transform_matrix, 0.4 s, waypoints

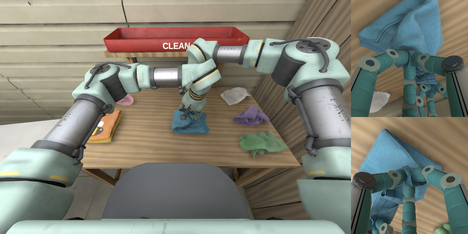R 595 -81 140, 14 5 -99, 0 -100 -5, 4, tips 0 -10 143, 9 5 143, -8 4 142. L 485 -74 141, 29 6 -96, 0 100 7, 3, tips 0 10 144, 8 -4 144, -9 -5 144. Base. Head 0 48. Camera 106 -9 539, 66 1 -75, 0 -100 -1
right matrix: 0.990 -0.003 0.144 0.595 -0.011 -0.999 0.053 -0.081 0.143 -0.054 -0.988 0.140; gripper: 0.004; thumb: 0.000 -0.010 0.143; index: 0.009 0.005 0.143; middle: -0.008 0.004 0.142
left matrix: -0.957 0.004 0.289 0.485 0.023 0.998 0.064 -0.074 -0.289 0.068 -0.955 0.141; gripper: 0.003; thumb: 0.000 0.010 0.144; index: 0.008 -0.004 0.144; middle: -0.009 -0.005 0.144
base: 0.000 0.000 0.000
head: 0.000 0.838

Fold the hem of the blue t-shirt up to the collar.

right matrix: 0.990 -0.003 0.144 0.595 -0.009 -0.999 0.045 -0.075 0.144 -0.046 -0.988 0.141; gripper: 0.028; thumb: 0.000 0.014 0.125; index: -0.022 -0.014 0.114; middle: 0.022 -0.013 0.115
left matrix: -0.957 0.004 0.289 0.485 0.021 0.998 0.056 -0.068 -0.288 0.060 -0.956 0.142; gripper: 0.000; thumb: 0.000 -0.001 0.138; index: -0.007 0.004 0.134; middle: 0.006 0.004 0.134
